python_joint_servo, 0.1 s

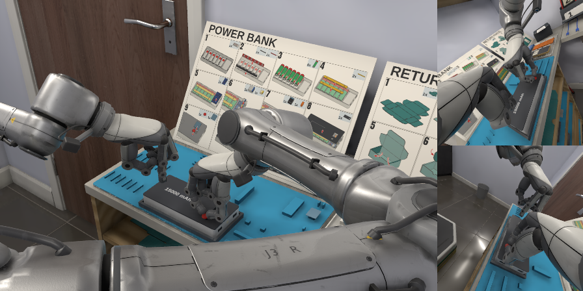R joints 71 54 -74 111 106 -48 -28, 556 -66 47, -11 6 -99, 0 100 6, 0, tips 18 42 123, 20 61 125, 7 48 70, -11 45 62. L joints 49 52 -65 133 25 -58 56, 555 45 83, 20 -18 -96, -72 64 -26, 0, tips 22 -48 87, 19 -49 134, 6 -47 80, -11 -44 71. Torso joints 646. Base. Camera 65 -489 604, 66 53 -53, 63 -78 0
right.servo_j([1.236, 0.947, -1.296, 1.939, 1.848, -0.831, -0.482])
right.gripper.move(0.000)
right.move_thumb(0.018, 0.042, 0.123)
right.move_index(0.020, 0.061, 0.125)
right.move_middle(0.007, 0.048, 0.070)
right.move_ring(-0.011, 0.045, 0.062)
left.servo_j([0.862, 0.914, -1.137, 2.325, 0.432, -1.013, 0.969])
left.gripper.move(0.000)
left.move_thumb(0.022, -0.048, 0.087)
left.move_index(0.019, -0.049, 0.134)
left.move_middle(0.006, -0.047, 0.080)
left.move_ring(-0.011, -0.044, 0.071)
torso.move(0.646)
base.move(0.000, 0.000, 0.000)

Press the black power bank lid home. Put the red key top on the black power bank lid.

right.servo_j([1.234, 0.946, -1.295, 1.933, 1.852, -0.833, -0.489])
right.move_thumb(0.018, 0.049, 0.121)
right.move_index(0.021, 0.053, 0.121)
right.move_middle(0.007, 0.047, 0.070)
left.move_index(0.018, -0.052, 0.134)
left.move_middle(0.007, -0.047, 0.081)
